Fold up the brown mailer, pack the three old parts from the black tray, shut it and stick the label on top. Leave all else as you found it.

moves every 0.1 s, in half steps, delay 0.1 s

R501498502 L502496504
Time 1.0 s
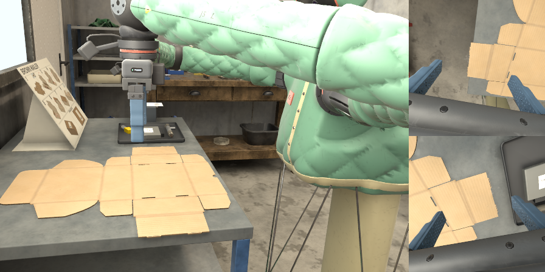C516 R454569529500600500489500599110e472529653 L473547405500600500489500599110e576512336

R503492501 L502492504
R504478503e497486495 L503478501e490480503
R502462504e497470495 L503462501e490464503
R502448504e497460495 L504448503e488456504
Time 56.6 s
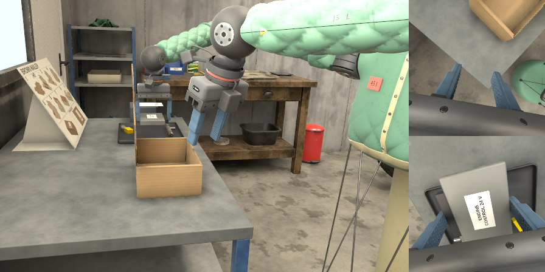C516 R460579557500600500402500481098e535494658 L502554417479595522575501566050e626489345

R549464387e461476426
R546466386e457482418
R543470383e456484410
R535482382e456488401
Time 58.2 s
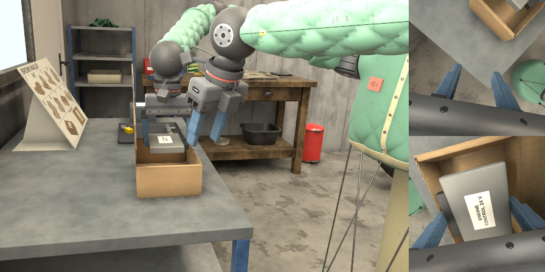C516 R480573468500600500402500481098e513485587 L502554417479595523575501566050e626489345

hold
hold
hold
R502496504
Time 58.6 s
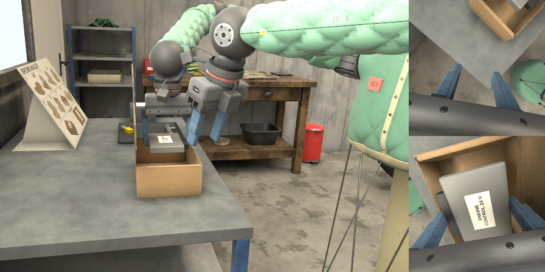C516 R480573468500600500402500481098e513485587 L502554417479595522575501566050e626489345

R501496506
hold
hold
hold
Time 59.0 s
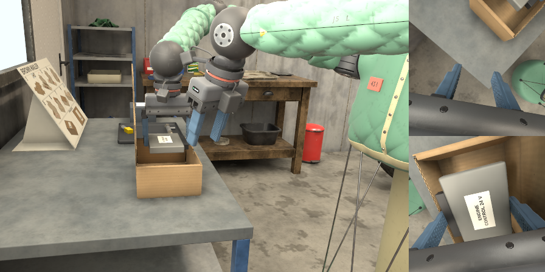C516 R480573469500600500402500481098e513485588 L502554417479595522575501566050e626489345

hold
R501516502
R499542503
R499562503e488546477
R499570503e489548478
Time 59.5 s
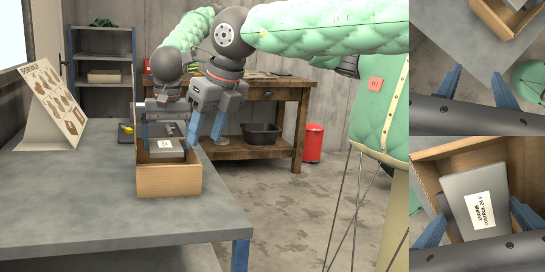C516 R479578469500600500402500481098e512488587 L502554417479595523575501566050e626489345

R502566504e490546480
R504558503e492542479
R504538503
R502528504500498500510
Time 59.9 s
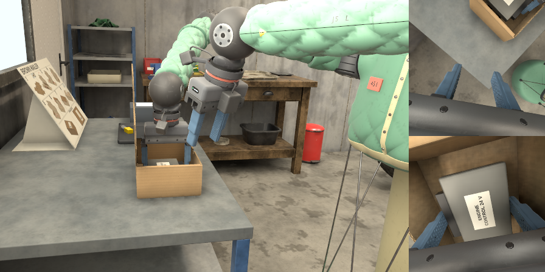C516 R479593469500600500402500481098e510495585 L502554417479595522575501566050e626489345

R502512504498498501509
hold
hold
R501492502
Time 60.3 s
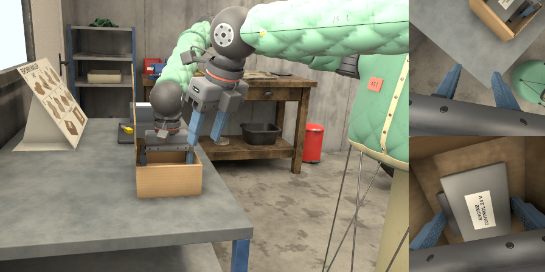C516 R479597469500600500402500480107e510498585 L502554417479595522575501566050e626489345

R501460502
R502424504500500500460e504472496
R500394509500500500460e508456503
R500386522500500500462e510456515
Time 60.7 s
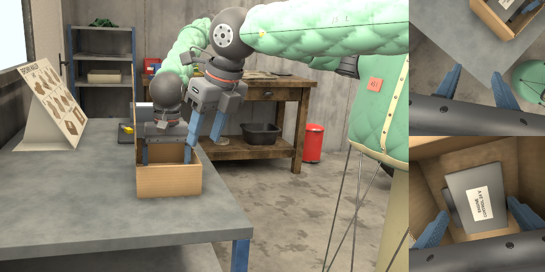C516 R479589469500600500402500480086e511493586 L502554417479595523575501566050e626489345

R497422566500496500500e510476551
R492464611500490500500e510498589
R488486633500488500500e514506605
R488494633500488500500e517512603
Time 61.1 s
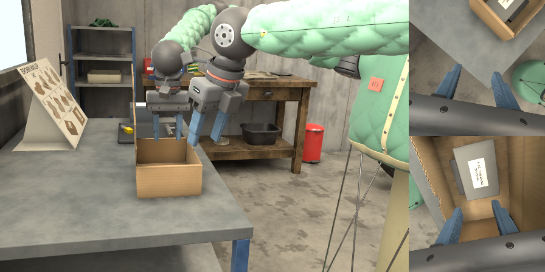C516 R478572482500600500403500476048e514485601 L502554417479595523575501566050e625489345

R486496634502488499500e521516601
R482494631502488499500e525516595
R470494624500488500500e526522588
R456500624500486500500e525526577
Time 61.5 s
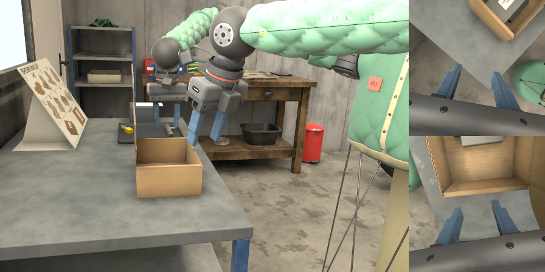C516 R475571511500600500405500467048e520485626 L502554417479595522575501566050e626489345

R443502620502486499500e522526563
R435502612502484499500e517526547
R430504611500484500500e517524543
R431502608501484502500e511526532
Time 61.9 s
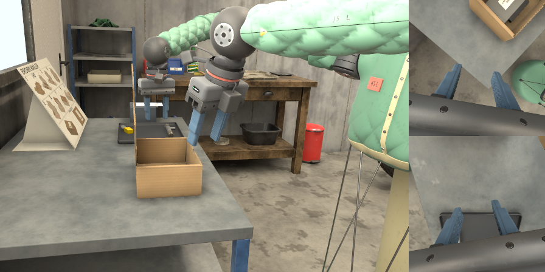C516 R463572537500600500410500457048e527490644 L502554417479595522575501566050e626490345

R432502610501484502500e509528527
R429502609501484502500e508522521
R429502609501484502500e504520513
R432504605500484500500e498522505
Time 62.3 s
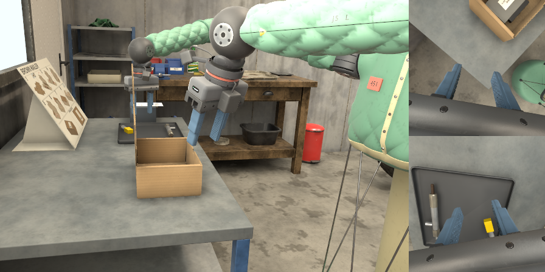C516 R447573562500600500416500446048e532494654 L502554417479595522575502566050e626489345

R437512598500486500500e496522500
R446524585501488502500
R468538549
R490542516
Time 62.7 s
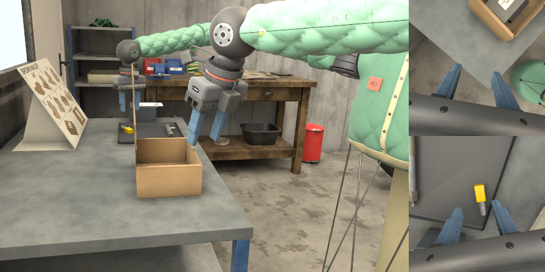C516 R433577584501600499422500437048e534499658 L502554418479595522575502566050e626489345

R502524499
hold
hold
hold
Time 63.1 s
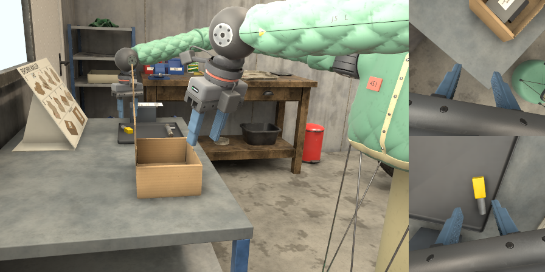C516 R431584586500600500423500436048e534502658 L502554418479595522575501566050e626489345

hold
R503496496
R504496494
hold
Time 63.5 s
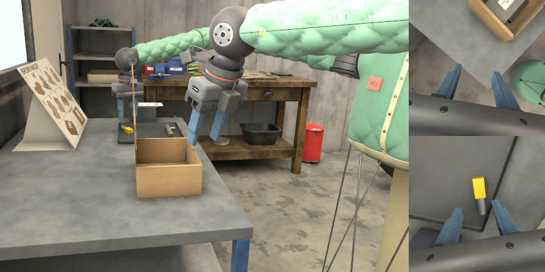C516 R431583586500600500423500437048e534502658 L502554418479595522575502566050e626489345

hold
hold
R507514492500506500500
R511532486502512499500e480512472
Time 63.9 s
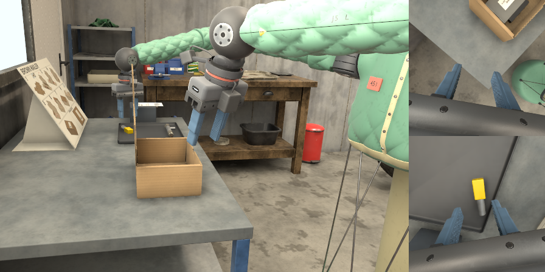C516 R431584585500600500422500437048e533502658 L502554418479595522575502566050e626489345

R509544487502512499500e479514470
R506544490500508500500e481522476
R505538497500504500500e482522478
R504526498501502502460
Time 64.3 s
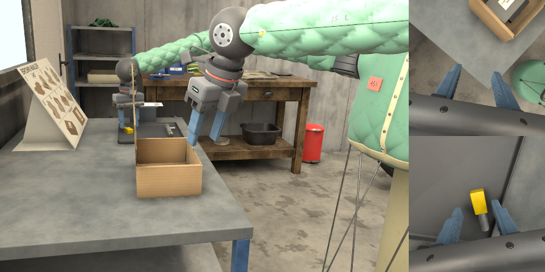C516 R432594583501600500418501443048e532504656 L502554417479595522575501566050e626489345

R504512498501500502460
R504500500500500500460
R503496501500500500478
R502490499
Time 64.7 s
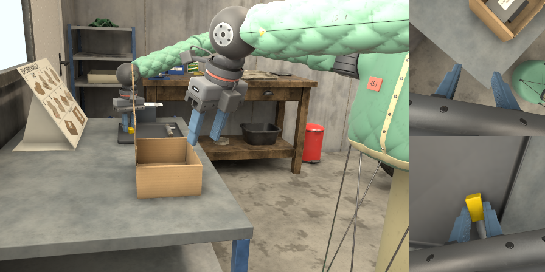C516 R433597583500600500418500443021e531505656 L502554418479595522575502566050e626489345

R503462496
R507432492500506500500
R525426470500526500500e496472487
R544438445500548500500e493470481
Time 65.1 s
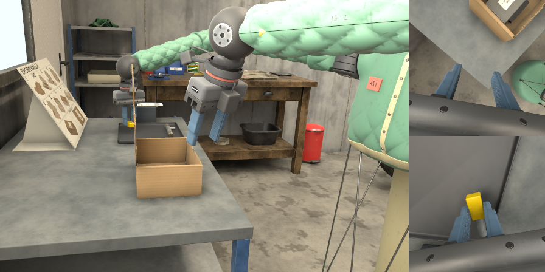C516 R433588581500600500415500447022e532503657 L502554418479595522575501566050e626489345

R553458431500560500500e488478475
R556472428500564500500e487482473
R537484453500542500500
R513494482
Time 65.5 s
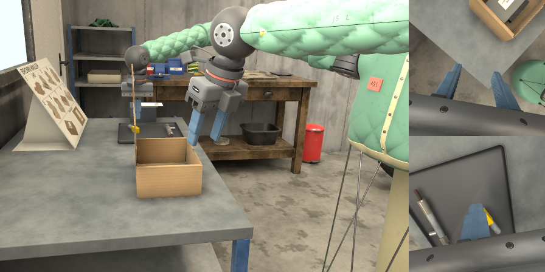C516 R444580567499600500401499487000e533496655 L502554417479595522575501566050e626490345

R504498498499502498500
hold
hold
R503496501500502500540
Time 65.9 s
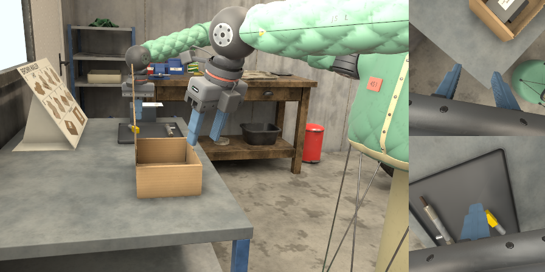C516 R445580566500600500400500490000e532496655 L502554418479595522575501566050e626490345

R500498509500516500540
R497500521500530500540
R494502532500544500540
R492502538500552500540e496504496
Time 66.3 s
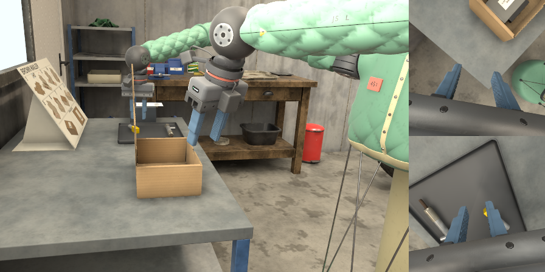C516 R444581570500600500400500507040e533496656 L502554417479595522575501566050e626490345

R491502540500556500540e499500498
R491500540501558502538e500504500
R491502540501558502500e496506497
R493502539500558500500e496506497
